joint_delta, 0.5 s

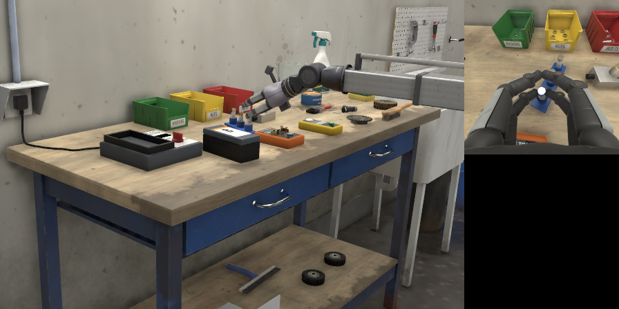R joints 83 167 178 0 -32 91, 183 -1025 77, 11 -84 -53, -99 -12 0, 0, tips 18 -5 146, 18 8 146, -18 13 147, -18 -13 147. Torso joints 777. Camera 1576 50 453, -74 -61 -29, -64 77 3

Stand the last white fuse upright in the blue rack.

R500504504500474499500t500502499i500497499m500493497r500507498
